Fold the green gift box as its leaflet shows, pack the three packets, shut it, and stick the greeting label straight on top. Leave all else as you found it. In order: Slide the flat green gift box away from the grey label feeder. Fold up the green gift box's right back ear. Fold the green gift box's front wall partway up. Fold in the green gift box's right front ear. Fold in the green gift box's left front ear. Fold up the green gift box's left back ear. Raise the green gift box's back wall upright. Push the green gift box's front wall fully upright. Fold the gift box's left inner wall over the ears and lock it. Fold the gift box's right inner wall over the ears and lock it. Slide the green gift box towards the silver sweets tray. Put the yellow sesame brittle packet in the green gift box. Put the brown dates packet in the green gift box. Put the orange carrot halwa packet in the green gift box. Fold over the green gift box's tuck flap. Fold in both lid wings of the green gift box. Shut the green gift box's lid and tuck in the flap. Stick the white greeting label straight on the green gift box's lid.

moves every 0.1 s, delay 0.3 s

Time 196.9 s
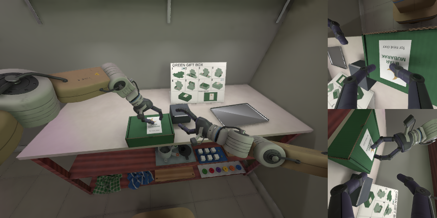C540 R519591341430519568482402509070t500456646i500542646e623574274 L487607352550587507414550489028t500521645i500477647e427534295 E494540

L504485498t500507503
L504481495t500506502
R499498498 L503485489t500501500
L502494478t500499499
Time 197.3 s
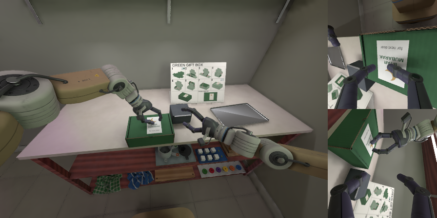C540 R522591342429517568482402506070t500456646i500542646e624574273 L487606351549587506414550489029t500523646i500477647e428533295 E494540

L500503470t500498499
L498509475
L498512488
L498514496
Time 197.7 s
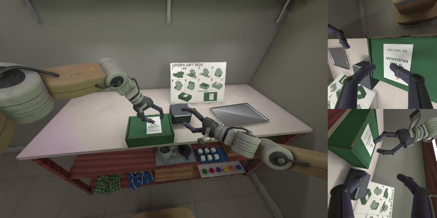C540 R522591342429517568482402506070t500456646i500542646e624574273 L489602346549587507414550489031t500525646i500477647e421531294 E494540

L497513498
L497508498
hold
Lt500506503
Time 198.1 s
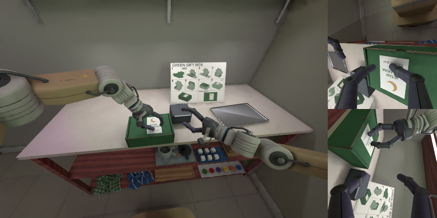C540 R522591342429517568482402506070t500456646i500542646e624574273 L488607341550587506414550489028t500522645i500477647e418534294 E494540

Lt500508503
L501501499t500509504
L503493499t500510504
L504482499t500510504
L498471498t500508502e498482497
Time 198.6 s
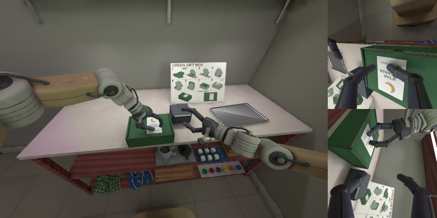C540 R522591342429517568482402506070t500456646i500542646e624574273 L488608342549587507414550489025t500518644i500477647e418534295 E494540

L489465496t500500499e490476494
L473470492t500496498e477482492
L461479488e465488489
L455484487t500497499
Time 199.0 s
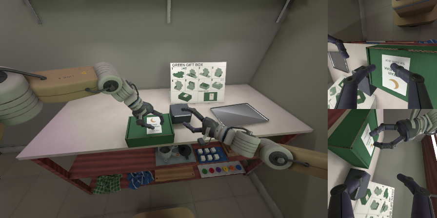C540 R522591342429517568482402506070t500456646i500542646e624574273 L489602341549587506414550489035t500528648i500477647e418530294 E494540

L453485487
L454485487
L454485486
L454485487
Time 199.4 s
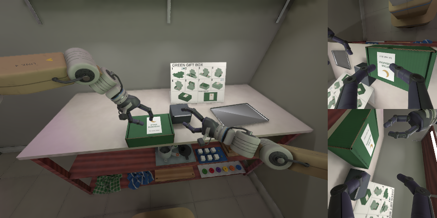C540 R522591342429517568482402506070t500456646i500542646e624574273 L473592337550586507414550489031t500524646i500477647e401523287 E494540

L456486487
L461488489
L469490491e487492486
L483494494
